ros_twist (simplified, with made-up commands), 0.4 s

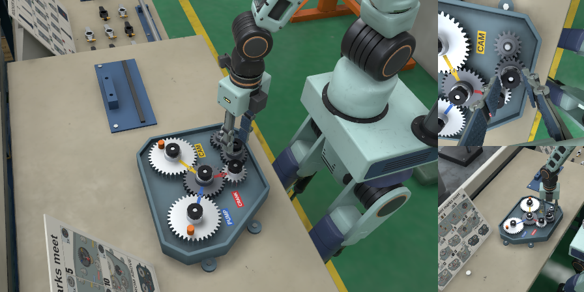R 298 -32 101, 0 -1 -100, -91 -42 0, 40. Base. Camera 605 551 828, -27 -60 -75, -94 34 7

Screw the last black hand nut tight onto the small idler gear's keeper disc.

twist: {linear: {x: 0.000, y: 0.000, z: 0.000}, angular: {x: 0.00, y: 0.00, z: 0.00}}
gripper: {position: 0.018}
cmd_vel: {linear: {x: 0.000, y: 0.000}, angular: {z: 0.000}}
